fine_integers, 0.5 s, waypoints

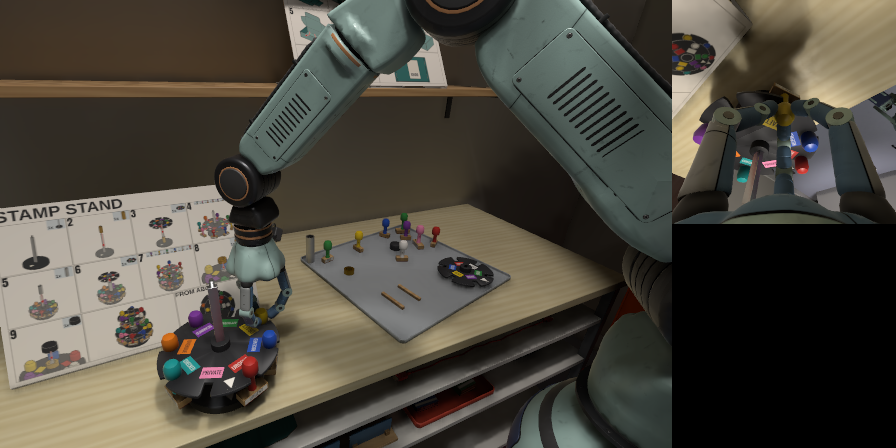R 471 234 97, 0 0 -100, -99 -13 0, 18, tips 0 -16 146, 15 9 146, -16 9 146. Base. Camera 21 451 493, 69 -60 -41, -65 -76 3
47116,23388,9667,23607,-20686,36,1848,0,-1647,14604,1495,891,14582,-1552,881,14595,0,0,0

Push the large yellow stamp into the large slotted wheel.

47100,23667,9595,23606,-20693,18,3151,0,-2453,14642,2134,1256,14644,-2187,1255,14655,-24,38,-1
